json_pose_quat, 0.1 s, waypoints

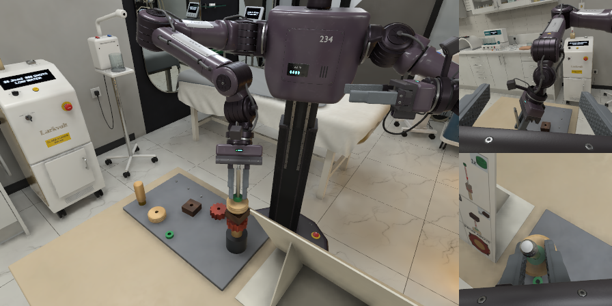R 526 -130 1006, 54 11 -83, 21 -98 0, 21. L 449 84 1259, -4 -100 -7, -98 6 -21, 110. Base. Camera 1015 -24 1448, -81 -21 -54, -26 97 1
{"right": {"position": [0.526, -0.130, 1.006], "rotation": [0.030, -0.953, -0.100, -0.286], "gripper": 0.021}, "left": {"position": [0.449, 0.084, 1.259], "rotation": [0.441, 0.448, -0.579, 0.520], "gripper": 0.110}, "base": [0.000, 0.000, 0.000]}

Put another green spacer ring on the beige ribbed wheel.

{"right": {"position": [0.526, -0.130, 1.003], "rotation": [0.030, -0.952, -0.100, -0.286], "gripper": 0.035}, "left": {"rotation": [0.440, 0.447, -0.579, 0.521]}, "base": [0.001, 0.000, 0.001]}
